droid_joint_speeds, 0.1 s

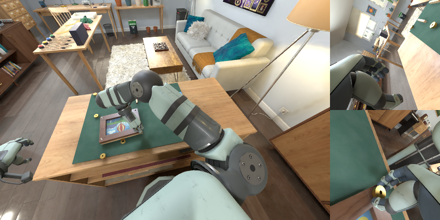R joints 113 -12 32 66 68 -77 138, 441 -81 60, 0 -1 -100, -99 -17 0, 19, tips 12 23 104, 20 55 106, 5 54 105, -8 34 52. L joints 161 51 -5 125 2 24 -66, 524 329 158, 41 10 -91, -89 27 -37, 47, tips 12 -10 104, 17 -69 105, 3 -69 105, -11 -69 102. Torso joints 674. Base. Head -34 52. Camera 117 -39 600, 51 -34 -79, -56 -83 0

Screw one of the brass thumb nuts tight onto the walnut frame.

[-0.07, 0.10, 0.13, -0.06, 0.07, 0.02, 0.25, 0.95, -0.010, -0.059, 0.020, 0.009, 0.051, 0.009, -0.001, 0.030, 0.009, 0.000, 0.000, 0.016, 0.01, 0.02, -0.02, -0.01, -0.01, -0.02, -0.02, 0.41, 0.000, 0.000, 0.000, 0.000, 0.000, 0.000, 0.000, 0.000, 0.000, 0.000, 0.000, 0.000, -0.001, 0.000, 0.000, 0.00, 0.00, 0.00]
